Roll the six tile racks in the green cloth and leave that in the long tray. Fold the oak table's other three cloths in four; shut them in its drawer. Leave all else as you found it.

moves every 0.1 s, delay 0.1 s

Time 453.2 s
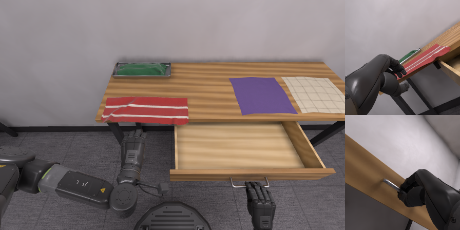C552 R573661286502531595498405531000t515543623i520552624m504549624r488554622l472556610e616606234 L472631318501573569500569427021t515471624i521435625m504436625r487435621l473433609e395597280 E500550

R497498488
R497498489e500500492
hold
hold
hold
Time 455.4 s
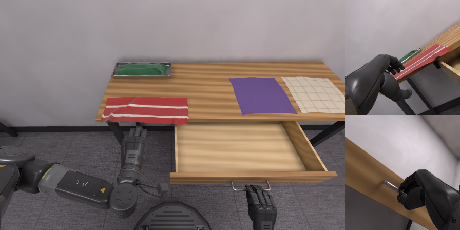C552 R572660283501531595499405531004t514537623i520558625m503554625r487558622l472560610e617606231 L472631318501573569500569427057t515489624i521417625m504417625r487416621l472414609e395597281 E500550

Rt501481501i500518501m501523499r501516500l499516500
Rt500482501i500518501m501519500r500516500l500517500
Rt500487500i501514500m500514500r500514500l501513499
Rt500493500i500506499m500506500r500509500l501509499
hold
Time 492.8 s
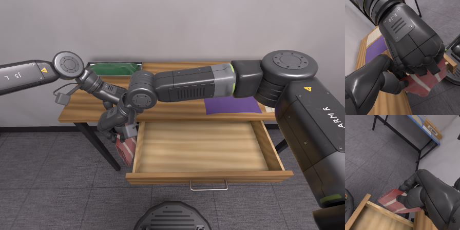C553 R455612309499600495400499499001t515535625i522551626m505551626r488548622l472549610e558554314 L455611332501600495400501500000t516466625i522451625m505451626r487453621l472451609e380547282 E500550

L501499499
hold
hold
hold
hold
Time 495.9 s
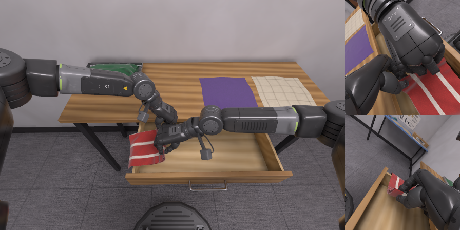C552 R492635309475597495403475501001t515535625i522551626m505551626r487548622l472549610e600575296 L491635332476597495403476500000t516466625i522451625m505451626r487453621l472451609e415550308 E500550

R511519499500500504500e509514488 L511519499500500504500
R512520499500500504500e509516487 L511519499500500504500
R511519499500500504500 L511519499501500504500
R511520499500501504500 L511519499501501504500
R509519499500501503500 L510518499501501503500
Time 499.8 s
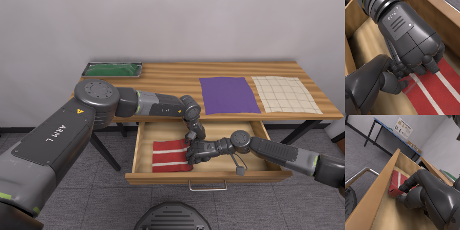C552 R519661310459591495409459501001t515536625i522551626m505551626r487548622l472549610e613594270 L518661332460592495408460502000t516466625i522451625m505451626r487453621l472451609e452571311 E500550

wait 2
Rt503529487i497484493m499492495r500501500l500502500 L499499499500500501500t502471488i498515493m500507496r500497501l500498500
Rt501513495i499499498m499503498r500508500l499510501 Lt501487495i499500498m499495498r500491501l499491501e501504499
Rt500495499i498512500m499512499r500518499l499516500 Lt500504499i500486500m499484500r499479502l499479501
R500499500t501489500i498517500m500516499r500514500l500517500 L500499499t500510500i501482500m500487500r500485500l500484500
Rt501485501i498516499m500514500r501509499 Lt499514501i501482500m500486500r501492499l501492499
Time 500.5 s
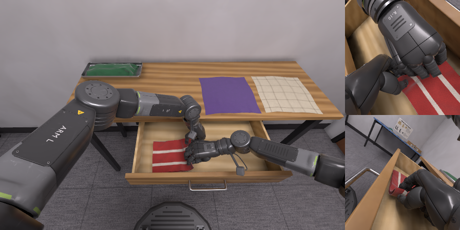C552 R519661310459591495409459501014t515533624i522561626m504562625r487563622l471564610e613594270 L518661332459591495409459501014t516467623i521439625m504438626r487436623l471434610e452572311 E500550

Rt500492501i498508500m500507500r500506500l501507499 Lt499508501i500492500m500493500r501495499l501495499
R499499499i499502500m500501500 Lt500502500
hold
R500499499t500501500 L500498499i500501500
L501498499e499504499
R502499500 L502498500e500507498
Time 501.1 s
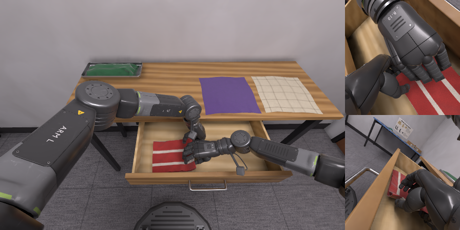C552 R519661310459591495409459501029t515525625i521568625m504569625r487569622l472571609e613594270 L518661332459591495409459502028t515475624i521431625m504432626r488431622l472429609e452572310 E500550

R503499500500500501500 L503498499e501508498
R505498500 L505497500e503506497
R506499499 L506498499e505507497
R509498499 L510498499e509503497
R513498499 L513498499e514499498
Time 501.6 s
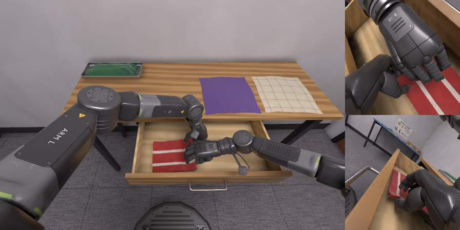C552 R521661310458591495409458501028t515525625i521568625m504569625r487569622l472571609e615594268 L521661332460591494409460502028t515475624i521432625m504432626r488431622l472429609e454575309 E500550

R515497499 L515497499
R517496499 L516495500
R515491499500500499500 L514492500501500499500
R513485500500500497500 L513486499501500497500
R510473500500500493500 L510474498500500494500
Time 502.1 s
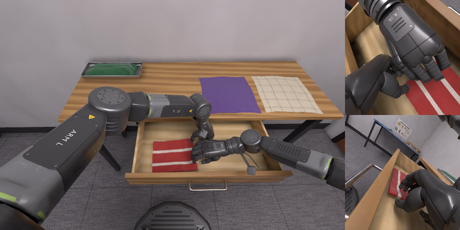C552 R528659310458591495409458502028t515525625i521568625m504569625r487569622l472571609e618592265 L527659332460591495409460502028t515475624i521432625m504432626r488431622l472429609e460574308 E500550

R508460500500499489500 L509459497500500490500
R506451500500499487500e514460508 L506451497500500488500
R503451499500499487500e511462509 L503451497500499486500
R501459499500501489500 L497458499500499486500
R499469501500503492500 L489467502500498486500
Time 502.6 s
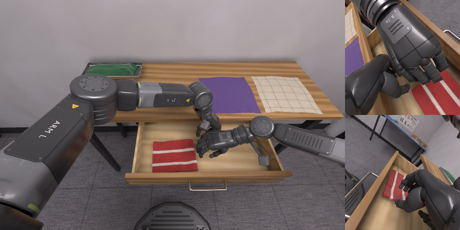C552 R533640310476597495403476500028t515525625i521568625m504569625r487569622l472571609e624575269 L532640332477597495403477501028t515475624i521432625m504432626r488431622l472429609e448565312 E500550

R498475504500507494500 L479473506500497485500
R497479507500510495500 L468476509500496485500
R496481509499513496500 L459478512500495485500
R495482512499515497500 L452479515500495485500
R495484514499517497500 L449482517500494485500
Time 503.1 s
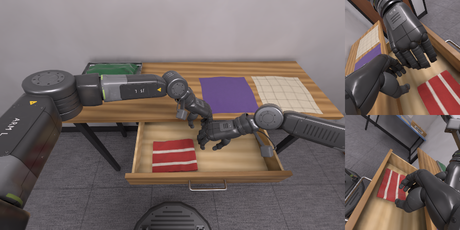C552 R533630313484599497402484512028t515525625i521568625m504569625r487569622l472571609e625570269 L523628335499600495400499496028t515475624i521432625m504432626r488431622l472429609e428565311 E500550

R495486515499519496500 L448485519501493486500
R494488516499520497500 L451488519501493487500
R494490517499519497500 L455490519501493489500
R495493519499518498500 L462493518501492491500
R495495520499518498500e492499513 L468495518502491493500
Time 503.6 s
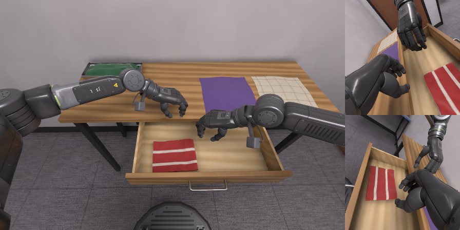C552 R531624322489599500411490544028t515525625i521568625m504569625r487569622l472571609e624567273 L499621345523597498404523484028t515475624i521432625m504432626r488431622l472429609e400571299 E500550

R495497523498518498500 L472497518502490494500
R493497526498519498500 L474497520503488494500
R493497529498519498500 L475498520503487495500
R492497531498520498500 L476498521503485495500
R492497533498520498500 L478498521503484495500
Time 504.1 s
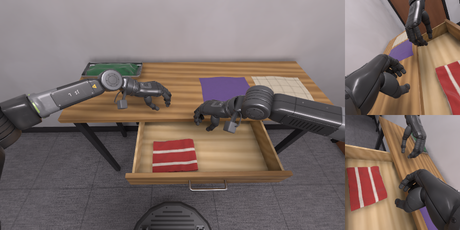C552 R529623333492600499426494567028t515525625i521568625m504569625r487569622l472571609e620568280 L487620354532595507410532470028t515475624i521432625m504432626r488431622l472429609e394573293 E500550

R492498535498520498500 L480498521503483495500
R493498535499520498500 L482499520503483496500
R494498534499519498500 L485498520502483497500
R495498528500515499500e481500517 L489499516501486498500
R497498520500510499500 L494498511500489498500
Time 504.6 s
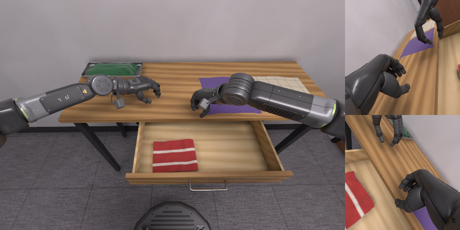C552 R525622351495600498454499589028t515525625i521568625m504569625r487569622l472571609e608571292 L477620366535591521426540446028t515475624i521432625m504432626r488431622l472429609e389570290 E500550

R499499512500506500500 L498499506500493499500e501487505
R500500509500505500500 L506499503500495498500e506472512
R499499509500505500500 L504499503500495499500e511452519
R499498511500505500500 L499498505499493499500e520436522
R499499514500506500500 L492499509498491500500e529435521
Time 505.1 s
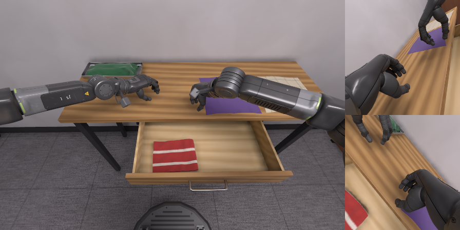C552 R525622357495600498463500593028t515525625i521568625m504569625r487569622l472571609e605571294 L478620369535590524433542439028t515475624i521432625m504432626r488431622l472429609e391559294 E500550

R499499516500507500500 L492500511498488501500e533444519
R498499518500508499500e493502505 L494500512497487501500e534458516
R499499520500509499500e485501510 L496501512496486501500e533469513
R498499521501509500500e484499510 L497500512495485501500e531477511
R499500521501509500500 L498502512495484502500e525486509
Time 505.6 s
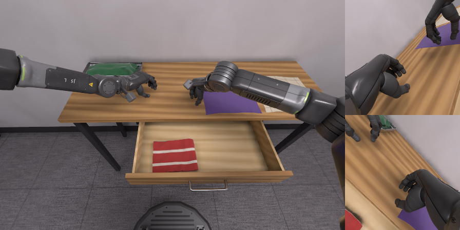C553 R524622366495600498476501597028t515525625i521568625m504569625r487569622l472571609e597571299 L475620375530592526448539424028t515475624i521432625m504432626r488431622l472429609e407533303 E500550

R499501520500509500500 L499502512494484503500e524489508
R499500519500508500500 L500503511492484503500e522492507
R499501518500508500500 L500502510491484503500e522494507
R500501518501507500500 L500503510491484503500e523496507
R499501517501506500500 L500503509490484504500e523497507
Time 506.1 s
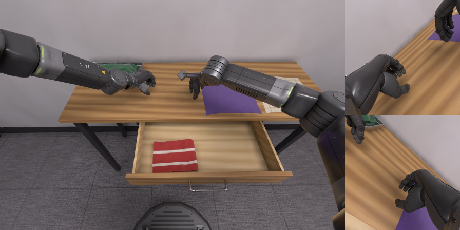C553 R523623375495600499489501599028t515525625i521568625m504569625r487569622l472571609e592571302 L474622380521595523466529410028t515475624i521432625m504432626r488431622l472429609e416530305 E500550

R499501516501506500500 L500503509489484505500e526497507
R499502515501505500500 L501504508488483505500e529498507
R499504513501504500500 L501506507487484505500e530501507
R500501511501503500500 L501504505489486505500e522505506
R500500508 L501502503491489504500e511510505
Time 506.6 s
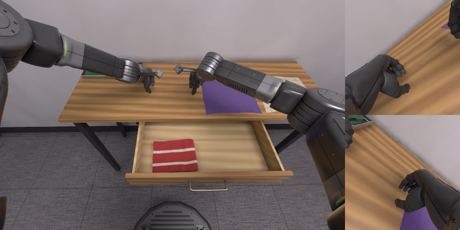C553 R523625384495600500498500600028t515525625i521568625m504569625r487569622l472571609e585572305 L473624385508599507493507401028t515475624i521432625m504432626r488431622l472429609e430529309 E500550

R500500504 L500502500494493502500
hold
hold
hold
hold
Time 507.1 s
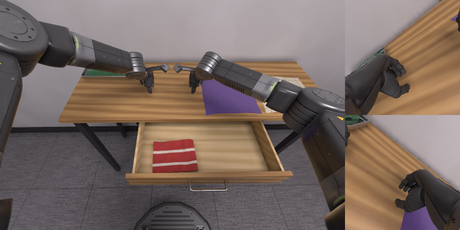C553 R523625386495600501499499600028t515525625i521568625m504569625r487569622l472571609e583572306 L473625385505600500501500400028t515475624i521432625m504432626r488431622l472429609e430532310 E500550

hold
hold
L501499498
hold
hold
R501499499
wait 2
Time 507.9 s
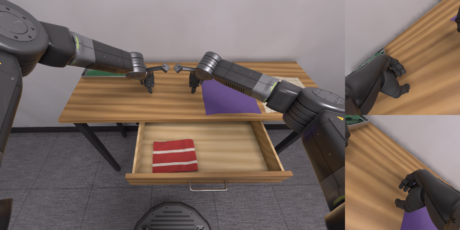C553 R523625386495600501499499600028t515525625i521568625m504569625r487569622l472571609e584572306 L474625385505600500501500400028t515475624i521432625m504432626r488431622l472429609e430532310 E500550

B500498500
B500492500
B500482500
L502498499 B500470501
B500459501
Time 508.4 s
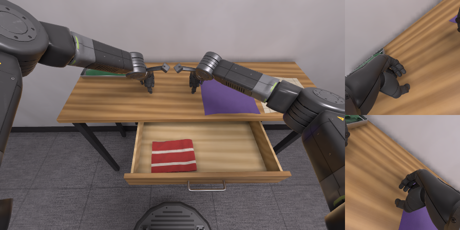C553 R524625385495600501499499600028t515525625i521568625m504569625r487569622l472571609e588572305 L474625385506600500501500400028t515475624i521432625m504432626r488431622l472429609e434532310 E500550

R504499499 B500450501
B500444501
B500439502
B500437502
B500437502
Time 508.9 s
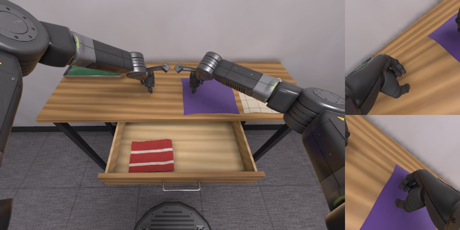C553 R523625386495600501499499600028t515525625i521568625m504569625r487569622l472571609e587572306 L474625385505600500501500400028t515475624i521432625m504432626r488431622l472429609e434532310 E500550

B500438501
B500441501
B500448501
B500456501
B500465501
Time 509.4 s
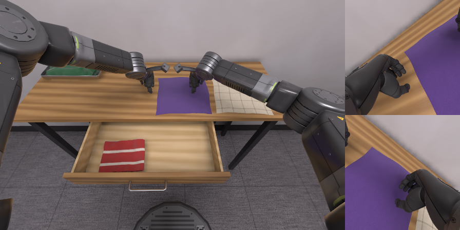C553 R523625386494600501499499600028t515525625i521568625m504569625r487569622l472571609e584572306 L473625385505600500501500400028t515475624i521432625m504432626r488431622l472429609e431531310 E500550

B500475501
B500487501
hold
hold
hold
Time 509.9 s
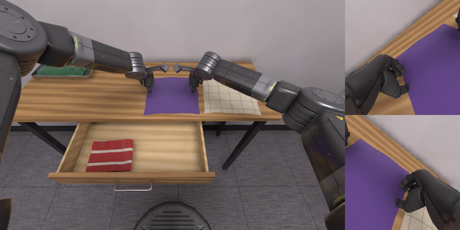C553 R522625386495600501499499600028t515525625i521568625m504569625r487569622l472571609e582572306 L473625385505600500501500400028t515475624i521432625m504432626r488431622l472429609e429531309 E500550

hold
hold
hold
hold
hold
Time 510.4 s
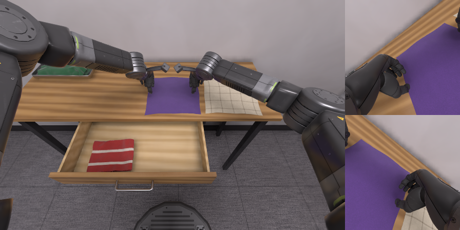C553 R523625386495600501499499600028t515525625i521568625m504569625r487569622l472571609e583572306 L473625385505600500501500400028t515475624i521432625m504432626r488431622l472429609e430532310 E500550

hold
R500500501t500495500i500505500m500505500r500505500l500505500 L500500500t500506500i500494500m500494499r500494500l500494500
R501502502t500489500i500511500m500511500r500511500l501509500 L502502502t500512500i500488500m500488499r500488500l501489500e498510502
R502504505t500486500i500514500m500514500r500513500l501511500 L503505504t500514500i500486500m500486500r500487500l501489500e498514503
R503506506r500510500 L503507505i500491500e499517503
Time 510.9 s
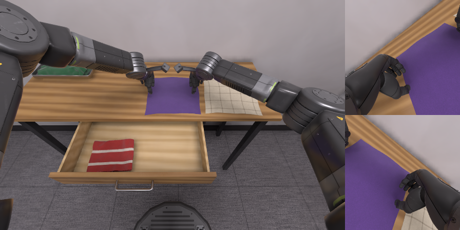C553 R523626386495600501499499600043t515518625i521576626m504576625r487577622l473578609e583572306 L474626386505600500500500400045t515483624i521423625m504423625r488422622l473421610e430534310 E500550

R503506506l500504500 L502507505r500496500l500495500e501515503
R503508505l499503500 L502508505m500499500e500516502
R502507504l499503500 L502507504e500515502
R502507503l500502500 L502507503501499500500e500515502
R501508502 L501508501e499515502
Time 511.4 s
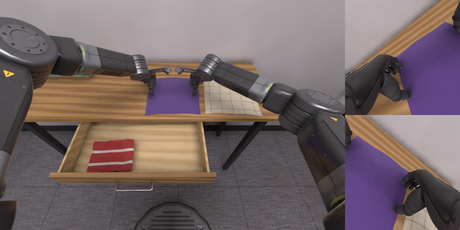C552 R525630389495600501499499600058t515510625i521583625m504584625r487584622l472585609e581574306 L475630389505600500501500400058t515490624i521417625m504417625r487416622l473414610e430541311 E500550

R500506502 L501506501e499512501
R500507500 L500507500e498514501
R500507499 L500508499e499513501
R500506499 L499506499e497512500
R499504499 L500505499e498510500
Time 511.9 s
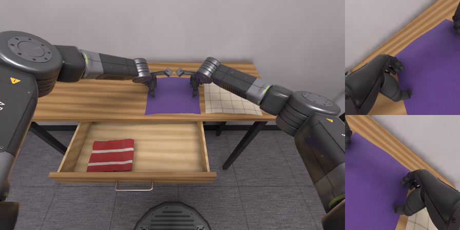C553 R525634390495600501499499600058t515510625i521583625m504584625r487584622l473586609e580576306 L476634389505600501501501400058t515490624i521417625m504417625r487416622l473414610e429546312 E500550

R500502499
hold
hold
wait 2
R499499499 L500500498
R499501499 L500502499
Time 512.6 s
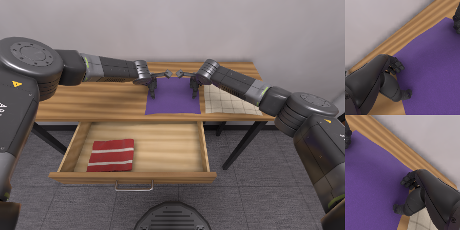C553 R525635390495600501499499600058t515510625i521583625m504584625r487584622l473586609e580576306 L476635389505600501501501400058t515490624i521417625m504417625r487416622l473414610e428548312 E500550

R499503499 L500503499
R500504499 L500503499
R500503499 L501503499
R500503499 L500504499
R500504499 L500505498
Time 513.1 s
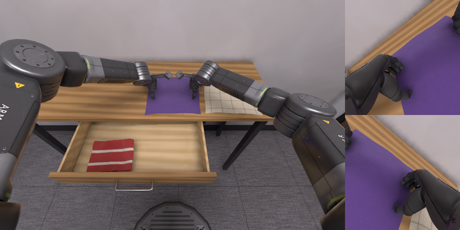C553 R525636390495600501499499600058t515510625i521583625m504583625r487584622l473586609e579577306 L476636390505600501501501400058t515490624i521417625m504417625r487416622l473414610e429549312 E500550

hold
hold
R500505499m501500501 Lt500500501
Lm500500501
R500504498
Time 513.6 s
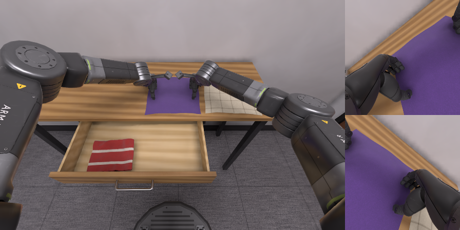C552 R525636391495600501499499600058t515510624i521583625m504583625r487584622l473586609e579577306 L476637390505600501501501400058t515490624i521417625m504417625r487416622l473414610e429549313 E500550

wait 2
L500505498
hold
Rm500501501
hold
Rt500501500
Rt500503500i500497500m500498500r500497500l500497500 Lt501498499i500503500m500503500r500503500l500501500
Rt500505500i500495500m500495500r500495500l500495500 Lt500496500i500505500m500505500r500505500l500504500
Rl500495500 Lt500495500i500505500
Ri500495500m500495500r500495500l500495500 Lt500495500i500505500m500505500r500505500l500503499
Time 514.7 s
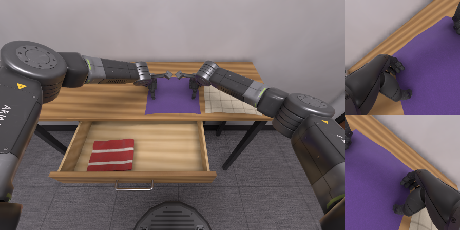C552 R525636391495600501499499600054t515511624i521580625m504580625r487580622l473582609e579577306 L476636390505600501501501400055t515490624i521421625m504420625r488420622l473417610e429549313 E500550

Rt500505500i500495500m500495500r500495500l500495500 Li500505500m500505500r500505500l500503500
Ri500495500m500495500r500494500l500495500 Lt500495500i500505500m500505500r500505500l500504500
Rt500505500i500495500m500495500r500494500l500495500 Lt500495500i500505500m500505500r500506500l500505500
Rt500505500i500495500m500495500r500494499l500495500 L500504499t500495500i500505500m500504500r500506500
Rt500506500i500495500m500496500r500494500l500495500 Lt501494500i500505500m500504500r500506500l500504500
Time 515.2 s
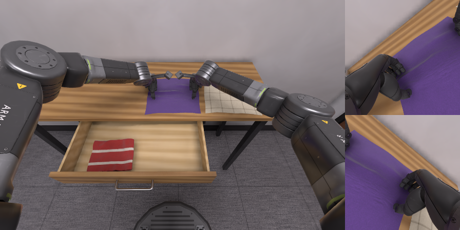C552 R525636391495600501499499600045t515513624i521572626m504574625r487572622l473574609e579577307 L476636390505600501501501400045t514488624i521428625m504427625r488428622l473423609e429549313 E500550

Ri500495500m500496500r500494500l500495500 Li500505500m500504500r500506500l500505500
Rt501506500i500495500m500496501r500495500l500495500 Lt501494500i500505500m500504500r500506500
Rt501507500i500494500m500496501r500494500l500495500 Lt501494500i500505500m500504500r500506500l500505500
Ri500494500m500496500r500494500l500495500 Lt500493500i500505500m500504501r500506500l500505500
Rt500507500i500494500m500495500r500495500l500495500 Li500505500m500504501r500506500l500505500
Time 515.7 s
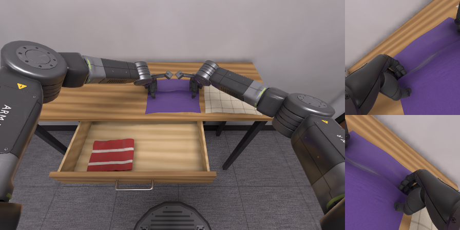C552 R525636391495600501499499600034t515517625i521565626m504568625r487564622l473567609e579577307 L476636390505600501501501400036t515485624i521435625m504432625r488437622l473429609e429549313 E500550

R501505499t500507500i500494500m500495500r500494500l500495500 L499505499t500493500i500505500m500504500r500506500l500505500
Rt500508500i500494500m500496500r500494500l500495500 Lt500493500i500505500m500505500r500506500l500505500
R501504499t500508499i500494499m500495500r500494500l500495500 Lt500493500i500505500m500505500r500506499l500505500
Rt500509499i500494499m500495500r500494500l500495500 L499505499t501492500i500505500m500505500r500506499l500505500
Rt500508500i500495500m500495500r500494500l500495500 Lt501492500i500505500m500505500r500506500l500505500
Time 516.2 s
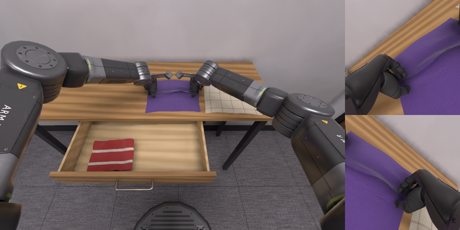C552 R525636391495600501499499600020t515523625i521555626m504561625r487554622l472559609e579577307 L476636390505600501501501400023t514479625i521443626m504440625r487446622l472437609e429550313 E500550

Rt500506500i500496500m500496500r500494500l500495500 L499504499t500491500i500506500m500505500r500505500l500505500
R501505499t500507500i500495499m500496500l500495500 Lt500497499i500506499m500505500l500505500
Rt500508500m500495500l500495500 Li500506498m500505500l500505500
R501504499t500508499i500497499m500496500 Li500504499m500505500l500506500
Rt500502499m500495500 Lm500505500l500506500
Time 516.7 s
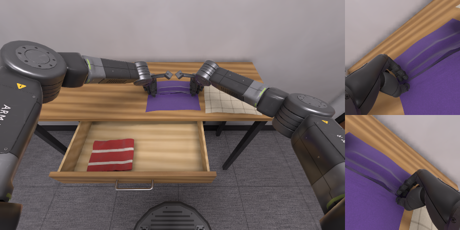C552 R525636391494600501499499600004t515532625i521548625m504553625r487547622l472550609e579577307 L476636390505600501501501400008t515474624i521452624m504448625r487453621l472446609e429550313 E500550

Rm500495500 L500505499m500504500
Rm500495500 Lt501490499i500501500m500500499
Rt501515497i499497499m500499499 Lt502477494i499507497m500502498
Rt502526491i498491496m500497497 Lt503467489i498513494m501505497
Rt503534485i498486493m501494495 L499504498t503469488i498514493m501507497
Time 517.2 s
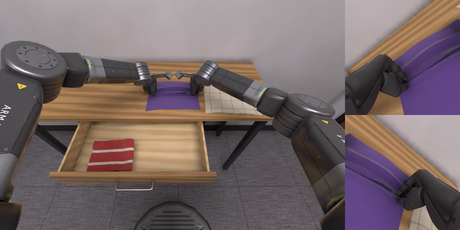C552 R524636391495600501499499600000t515535624i521548625m504549625r487547622l472549609e579577306 L476637390505600501501501400000t515468624i521454624m504452624r487453621l472451609e429550312 E500550

R502505499t504531486 Lm501508497
Lt503469487i497516492
L499505498m500509496
Ri499484492
Lt503469487m499510496
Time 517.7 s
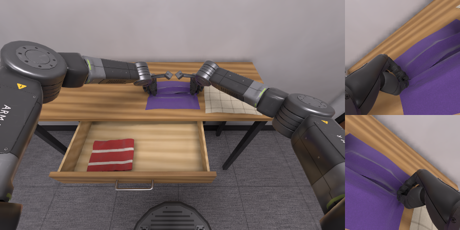C552 R524636391494600501499499600000t515538624i520549625m505550625r487547622l472549609e579577306 L476636390505600502501501400000t516466624i522453625m505452625r487453621l472451609e429550313 E500550

hold
hold
Lt503468486
hold
hold
hold
hold
hold
R501504499
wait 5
L499505498
hold
hold
R502505499
hold
hold
R501503498 L499503498
R501501498 L499501498e496504499
R501497499 L499497498e494504499
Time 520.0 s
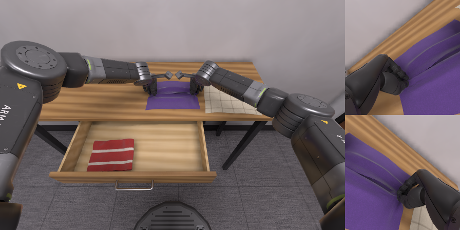C552 R524636391494600501499499600000t515538624i521549625m505550625r487547622l472549609e579577306 L476636390505600501501501400000t516466624i522452625m503454625r487453621l472451609e429550312 E500550

R501493499 L499494498e492503498
R501490498 L499490498e493502499
R501488498 L499488499e493500498
R500487498 L500487499e495501499
R500489499 L499489499
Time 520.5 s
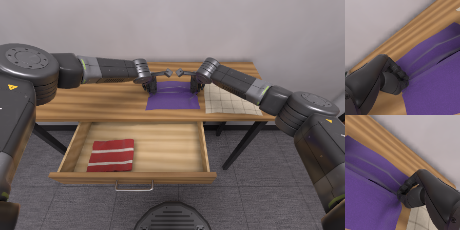C553 R525633390495600501499499600000t515540623i521549625m505550624r487547622l472549609e580576306 L476633389505600501501501400000t516466624i522452625m503454625r487453621l472451609e426550311 E500550

R500491499 L500490499
R500493499 L500493499
L500495499
hold
hold
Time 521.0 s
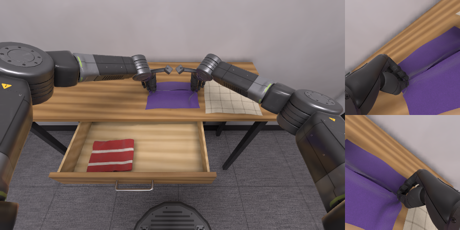C553 R525630390495600501499499600000t515540623i521549625m505550624r487547622l472549609e581574306 L476630389505600501501501400000t516466624i522452625m503454625r487453621l472451609e424549311 E500550

hold
R500501499 L500501499
R500503499 L500504499
R500506499 L500507498
R500508499 L500508498
R500510499 L500509499
R500510499 L500509499
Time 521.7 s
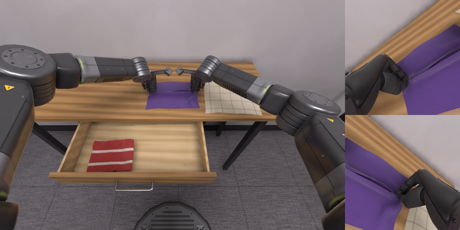C553 R525633390495600501499499600000t515540623i521549625m505550624r487547622l472549609e580576306 L476633389505600501501501400000t516466624i522452625m503454625r487453621l472451609e425551311 E500550

R500508499 L500508499
R500505499 L500505499
hold
hold
hold
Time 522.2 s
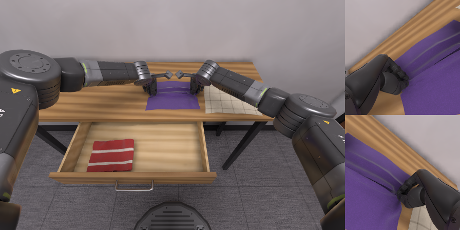C553 R525636390495600501499499600000t515540623i521549625m505550624r487547622l472549609e579577306 L476636389505600501501501400000t516466624i522452625m503454625r487453621l472451609e425553311 E500550

R500500499 L499501499
R500501499
R500502499 L500502499
R500502499 L500502499
R500502499
